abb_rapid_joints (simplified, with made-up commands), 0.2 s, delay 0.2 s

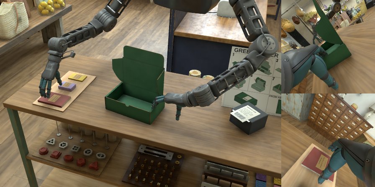R joints 21 26 -7 72 -144 56 164, 627 -381 910, 0 -1 -100, 98 20 0, 96, tips 15 -12 123, 21 106 124, 4 106 125, -12 107 122. L joints 28 46 -52 82 113 -54 -89, 472 174 906, 4 -32 -95, -6 94 -33, 96, tips 15 12 123, 21 -107 124, 4 -108 125, -13 -107 122. Torso joints 510. Base. Camera 1488 665 1776, -70 -44 -57, -53 85 1
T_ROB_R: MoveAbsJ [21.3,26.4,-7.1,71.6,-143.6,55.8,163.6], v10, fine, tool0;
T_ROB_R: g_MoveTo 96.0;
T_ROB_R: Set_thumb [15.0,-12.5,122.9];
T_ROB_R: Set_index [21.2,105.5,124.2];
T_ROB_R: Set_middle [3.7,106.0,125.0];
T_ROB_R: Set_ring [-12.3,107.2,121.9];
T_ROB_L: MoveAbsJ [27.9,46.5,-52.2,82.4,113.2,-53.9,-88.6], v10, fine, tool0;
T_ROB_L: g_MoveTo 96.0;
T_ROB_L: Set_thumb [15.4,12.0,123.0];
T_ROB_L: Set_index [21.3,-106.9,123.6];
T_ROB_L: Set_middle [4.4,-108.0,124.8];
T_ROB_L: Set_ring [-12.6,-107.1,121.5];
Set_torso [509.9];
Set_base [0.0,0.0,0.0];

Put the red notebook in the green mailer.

T_ROB_R: MoveAbsJ [21.8,25.4,-7.3,65.6,-142.2,51.3,159.8], v150, fine, tool0;
T_ROB_R: Set_thumb [15.0,-12.6,123.2];
T_ROB_R: Set_index [21.1,104.8,124.2];
T_ROB_R: Set_middle [4.4,105.2,125.2];
T_ROB_L: MoveAbsJ [28.5,46.3,-54.0,82.3,110.4,-52.8,-86.0], v40, fine, tool0;
T_ROB_L: g_MoveTo 89.2;
T_ROB_L: Set_thumb [15.3,13.0,122.8];
T_ROB_L: Set_index [20.3,-98.9,126.6];
T_ROB_L: Set_middle [2.4,-97.2,127.8];
T_ROB_L: Set_ring [-12.5,-107.0,121.6];
